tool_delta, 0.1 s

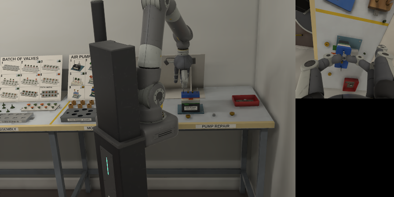R 162 572 1785, -1 100 2, -3 -2 100, 10, tips 0 -19 157, 30 103 173, 0 14 159, -30 102 174. Base. Camera 1521, -2 33 94, 100 5 0

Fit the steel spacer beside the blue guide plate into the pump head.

R500500503500500500490t500505498i500506496m500491496r500500500 B500500500
